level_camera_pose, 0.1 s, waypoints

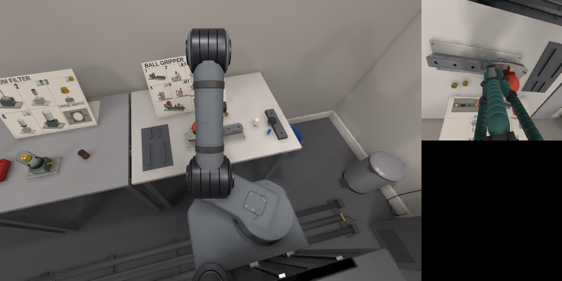R -7 735 502, 0 100 0, -41 0 -91, 23. Camera 843, 0 85 52, 100 0 0
R498684376500600500459500409023

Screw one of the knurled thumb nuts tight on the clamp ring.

R498684376500600500460500408030
